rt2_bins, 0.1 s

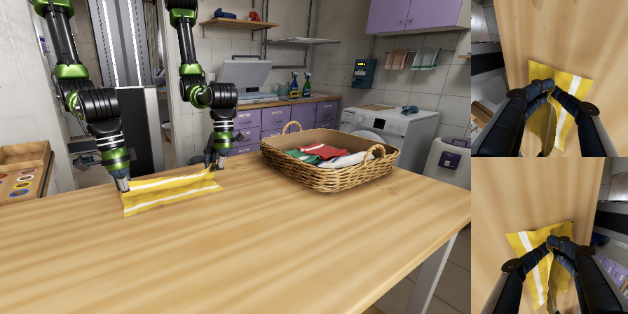R 517 -142 943, -44 11 -89, -90 0 45, 0, tips 0 -5 146, 12 4 147, -12 4 147. L 519 125 943, -44 -11 -89, 90 0 -44, 0, tips 0 7 146, 12 -1 147, -12 -2 147. Base. Camera 1187 -195 1263, -79 49 -36, 53 85 0

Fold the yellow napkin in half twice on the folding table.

0 129 128 126 128 129 128 254 128 128 128 128 128 128 128 128 128 130 128 126 128 129 128 255 128 128 128 128 128 128 128 128 128 128 128 128
